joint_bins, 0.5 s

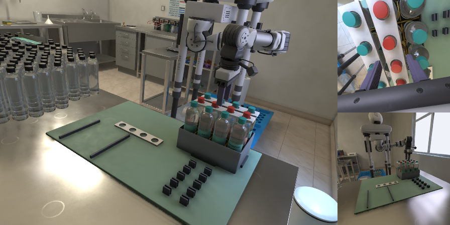R joints -99 97 82 115 -102 -99 73, 551 286 230, -10 0 -100, 100 -1 -10, 52. Torso joints 672. Base. Camera 1297 517 513, -77 -47 -43, -56 82 11

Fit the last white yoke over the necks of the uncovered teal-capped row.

157 142 122 143 111 140 81 121 128 128 128 128
